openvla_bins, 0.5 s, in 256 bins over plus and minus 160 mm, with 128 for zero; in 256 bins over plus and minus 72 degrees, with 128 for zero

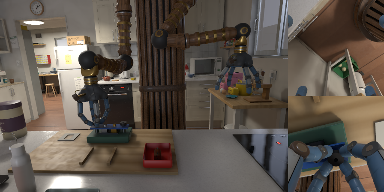R -225 120 814, 5 97 22, -44 -18 88, 25, tips 0 -23 178, 22 0 177, 0 22 178, -22 0 178. L 510 -53 948, 5 97 23, -100 5 4, 195, tips 0 110 179, 110 0 179, 0 -110 179, -110 0 179. Camera 1231, -5 -97 -22

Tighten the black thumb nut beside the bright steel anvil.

128 128 128 130 154 134 44 128 121 129 136 128 130 129 136 130 120 129 130 128 128 128 128 128 128 255 128 128 128 128 128 128 128 128 128 128 128 128
